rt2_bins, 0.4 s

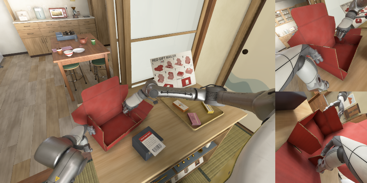R 673 -40 42, 41 17 -90, -12 98 13, 0, tips 19 44 122, 20 58 123, 7 48 68, -11 47 60. L 548 224 97, 5 -30 -95, -91 37 -16, 66, tips 12 -9 134, 24 -90 136, 7 -93 135, -11 -44 71. Base. Camera 130 242 667, 66 -44 -60, -54 -84 1

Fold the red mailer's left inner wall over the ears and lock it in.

0 128 128 128 128 128 128 255 129 128 127 128 128 128 128 128 128 128 128 128 123 109 127 167 118 223 86 128 128 128 129 127 127 128 128 128 128 128 128 128 128 128
